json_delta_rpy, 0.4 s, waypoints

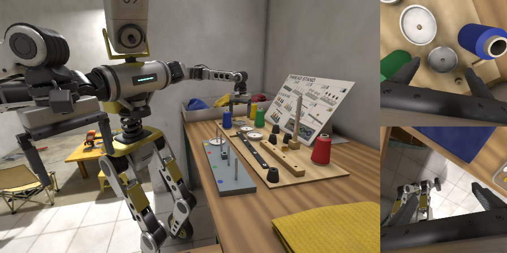R 310 -347 1037, 0 0 -100, 0 -100 0, 110. L 280 491 882, -1 -2 -100, -100 0 1, 93. Base. Camera 681 -445 1208, -60 72 -35, 79 61 -9

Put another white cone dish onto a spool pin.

{"right": {"position": {"x": 0.1, "y": 0.0, "z": 0.0}}, "left": {"position": {"x": 0.0, "y": 6.3, "z": -47.1}, "rotation": {"roll": 1.0, "pitch": -0.2, "yaw": 1.0}}, "base": {"forward": -0.1, "left": 0.0, "turn_left": 0.0}}
